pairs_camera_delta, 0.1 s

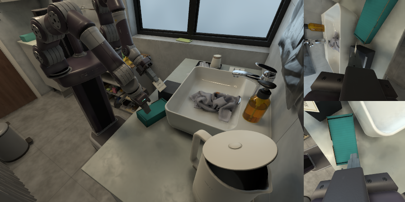R -21 44 676, 37 63 68, 61 39 -69, 0. L 21 -116 787, 66 75 1, -44 37 82, 0. Base. Camera 559, -7 -76 -64

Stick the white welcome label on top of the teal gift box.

R: position x=+0 y=+0 z=+0 | L: position x=-14 y=+48 z=-44 rotation rx=+0.0 ry=+5.8 rz=+4.1 grip=-1
